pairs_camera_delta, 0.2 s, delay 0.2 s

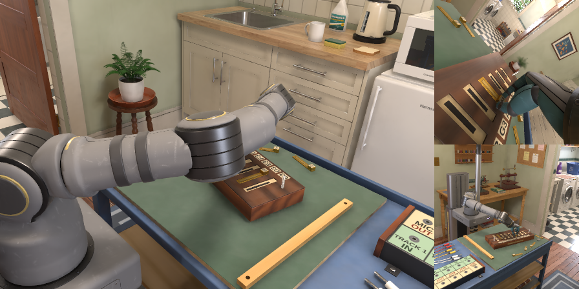R 47 0 957, -4 76 64, -57 -55 61, 4, tips 13 28 104, 13 50 105, 6 38 54. Base. Camera 540, 5 -87 -49

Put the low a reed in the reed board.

position x=+0 y=+0 z=+3 rotation rx=-6.4 ry=+2.9 rz=-1.1 grip=+1 thumb thumb_x=+0 thumb_y=-2 thumb_z=+0 index index_x=+0 index_y=+1 index_z=+0 middle middle_x=+0 middle_y=-1 middle_z=+1 | base forward=+0 left=+0 turn_left=+0.0
